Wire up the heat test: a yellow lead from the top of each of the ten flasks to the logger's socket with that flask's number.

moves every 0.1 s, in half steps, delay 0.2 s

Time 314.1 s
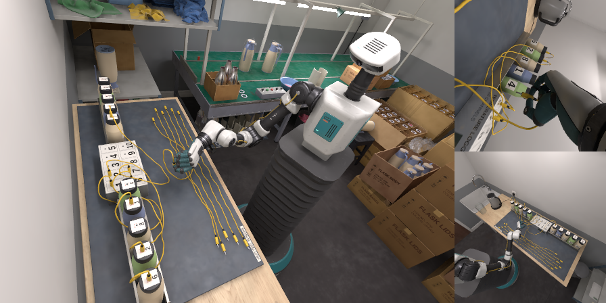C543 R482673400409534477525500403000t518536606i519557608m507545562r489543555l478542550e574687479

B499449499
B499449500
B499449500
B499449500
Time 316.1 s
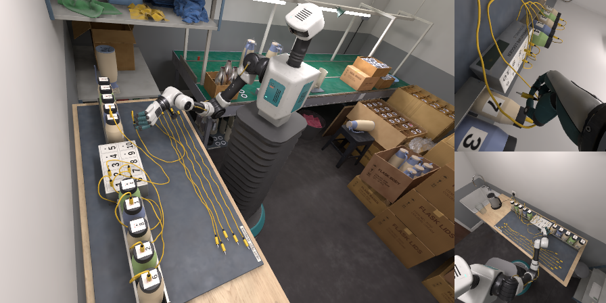C543 R432673451409534477525500403000t517537606i519558608m507545562r489543555l478542550e524688530

hold
hold
hold
R514492480499498502500
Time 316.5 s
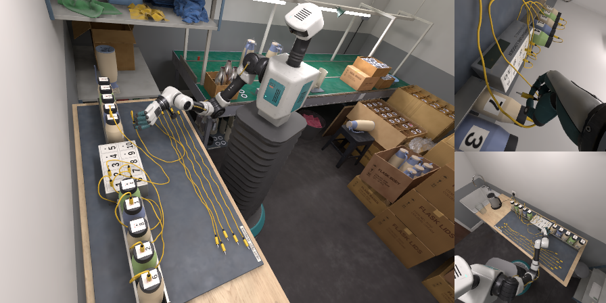C543 R431673452409534477525500403000t517537606i519558608m507545562r489543555l478542550e524688530

R526488458499496502500
R541484430499492504500
R548478409499488504500
R540476393498486506500
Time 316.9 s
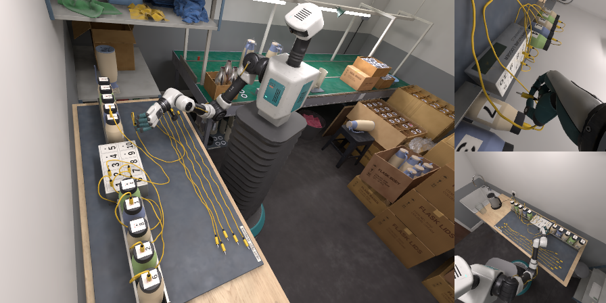C543 R434672446409533475527500404000t517537606i519558608m507545562r489543555l478542550e526688526

R516476387498486506500
R467480398498486506500
R422484418498486506500t501507497i501494497m500500501
R396488436498486506500t501508496i501493496
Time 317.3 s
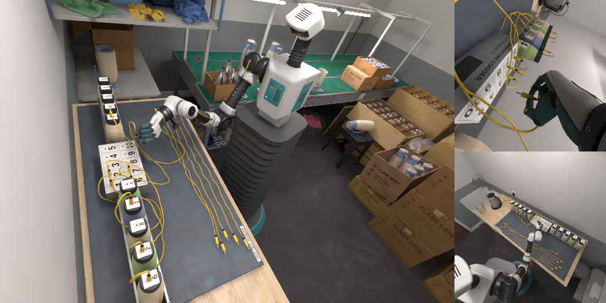C543 R440668423411529466536500407000t517537606i519558608m507545562r489543555l478542550e532687504

R398494447498488506500t501510495i501491495
R423508461t502511494i502490495
R448524472t501512494i502489494
R473532486t502513493i503488493
